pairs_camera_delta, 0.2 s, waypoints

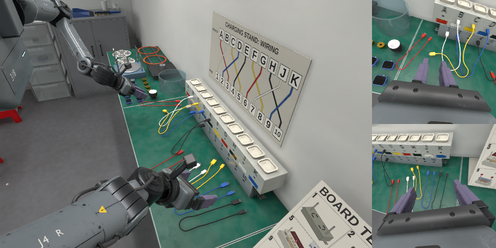R 33 172 621, 58 20 79, 65 47 -60, 94. L -210 -144 1116, 69 30 66, 44 55 -71, 30. Base. Camera 713, 1 -79 -61

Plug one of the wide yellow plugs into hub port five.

R: position x=+0 y=+0 z=+0 | L: position x=+1 y=+0 z=+0 rotation rx=-0.2 ry=-0.4 rz=+0.0 | base forward=+0 left=+0 turn_left=+0.0
